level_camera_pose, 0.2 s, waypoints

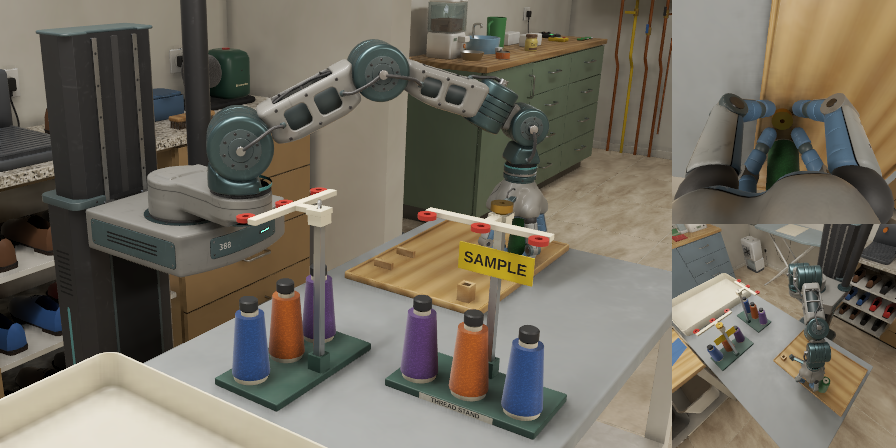R 341 557 1409, 0 100 0, -35 0 94, 38, tips 0 -29 158, 29 0 157, 0 28 158, -29 0 158. Base. Camera 1398, 0 33 94, 100 -1 0
R585639602500600500465500594038t500500500i500500500m500500500r500500500 B500500500

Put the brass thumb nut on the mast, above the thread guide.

R585640602500600500465500594039t500499500i501500501
